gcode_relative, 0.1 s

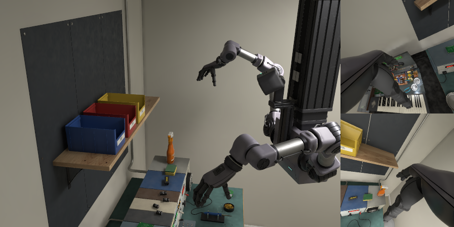R 362 -497 185, 15 -2 -99, 60 -79 11, 96, tips 15 -12 123, 26 105 124, 5 106 125, -16 106 122, -40 102 103. L 592 424 16, 0 0 -100, -100 0 0, 96, tips 15 12 123, 26 -105 124, 5 -106 125, -16 -106 122, -40 -102 103. Base. Camera 913 1402 705, -16 -92 -35, -99 17 0

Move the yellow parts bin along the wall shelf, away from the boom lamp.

M100 (base) -0.5 0.5 0.0
